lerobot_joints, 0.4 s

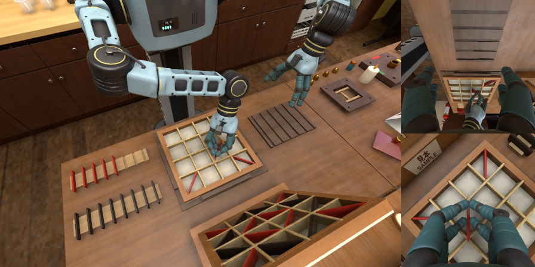R joints 85 9 -103 85 -116 92 35, 508 -40 68, 32 -33 -89, -71 -71 0, 0, tips 19 -5 130, 19 8 131, -19 9 132, -19 -9 131. L joints 105 67 -105 110 -72 76 39, 448 232 172, 0 -30 -95, 100 0 0, 112, tips 19 66 131, 19 -66 131, -19 -66 131, -19 66 131. Torso joints 679. Base. Camera 767 -214 622, -51 22 -83, 42 91 -1
{"right_j1.pos": 85.5, "right_j2.pos": 8.8, "right_j3.pos": -103.0, "right_j4.pos": 85.5, "right_j5.pos": -116.3, "right_j6.pos": 91.6, "right_j7.pos": 35.1, "right_grip.pos": 0, "right_thumb_x.pos": 18.6, "right_thumb_y.pos": -5.2, "right_thumb_z.pos": 130.4, "right_index_x.pos": 18.6, "right_index_y.pos": 7.8, "right_index_z.pos": 130.7, "right_middle_x.pos": -18.6, "right_middle_y.pos": 9.4, "right_middle_z.pos": 131.6, "right_ring_x.pos": -18.6, "right_ring_y.pos": -8.9, "right_ring_z.pos": 131.3, "left_j1.pos": 105.2, "left_j2.pos": 67.0, "left_j3.pos": -104.8, "left_j4.pos": 109.6, "left_j5.pos": -71.5, "left_j6.pos": 75.9, "left_j7.pos": 39.4, "left_grip.pos": 100, "left_thumb_x.pos": 18.7, "left_thumb_y.pos": 66.1, "left_thumb_z.pos": 131.1, "left_index_x.pos": 18.6, "left_index_y.pos": -66.1, "left_index_z.pos": 130.9, "left_middle_x.pos": -18.6, "left_middle_y.pos": -66.2, "left_middle_z.pos": 131.0, "left_ring_x.pos": -18.6, "left_ring_y.pos": 66.3, "left_ring_z.pos": 131.0, "t1.pos": 679.4, "forward.pos": 0.0, "left.pos": 0.0, "turn_left.pos": 0.0}

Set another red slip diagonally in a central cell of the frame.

{"right_j1.pos": 84.4, "right_j2.pos": 8.4, "right_j3.pos": -103.6, "right_j4.pos": 84.6, "right_j5.pos": -117.2, "right_j6.pos": 90.6, "right_j7.pos": 35.9, "right_grip.pos": 0, "right_thumb_x.pos": 18.6, "right_thumb_y.pos": -3.3, "right_thumb_z.pos": 129.8, "right_index_x.pos": 18.6, "right_index_y.pos": 4.4, "right_index_z.pos": 128.8, "right_middle_x.pos": -18.6, "right_middle_y.pos": 3.1, "right_middle_z.pos": 129.3, "right_ring_x.pos": -18.6, "right_ring_y.pos": -2.8, "right_ring_z.pos": 129.0, "left_j1.pos": 105.2, "left_j2.pos": 67.0, "left_j3.pos": -104.8, "left_j4.pos": 109.6, "left_j5.pos": -71.5, "left_j6.pos": 75.9, "left_j7.pos": 39.4, "left_grip.pos": 100, "left_thumb_x.pos": 18.7, "left_thumb_y.pos": 66.0, "left_thumb_z.pos": 131.2, "left_index_x.pos": 18.6, "left_index_y.pos": -66.0, "left_index_z.pos": 130.9, "left_middle_x.pos": -18.6, "left_middle_y.pos": -66.1, "left_middle_z.pos": 130.8, "left_ring_x.pos": -18.6, "left_ring_y.pos": 65.9, "left_ring_z.pos": 130.8, "t1.pos": 679.4, "forward.pos": 0.0, "left.pos": 0.0, "turn_left.pos": 0.0}
